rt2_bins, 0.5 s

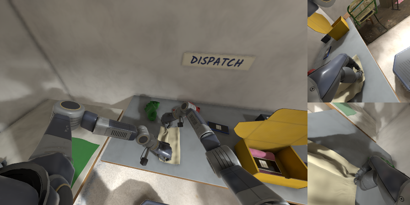R 595 12 19, 0 0 -100, 11 99 0, 0, tips 14 33 124, 17 47 124, 7 45 62, -10 43 56, -22 42 51. L 373 3 19, 0 -1 -100, -4 100 -1, 0, tips 15 -47 123, 16 -62 125, 7 -45 63, -10 -43 56, -22 -42 51. Base. Head 10 42. Camera 116 15 683, 73 13 -67, 17 -98 0

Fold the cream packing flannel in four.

0 127 127 126 128 128 128 255 128 128 128 128 128 128 128 128 128 128 128 128 128 128 128 128 127 127 126 128 128 254 128 128 128 128 128 128 128 128 128 128 128 128 128 128 128 128 128 128 128 128
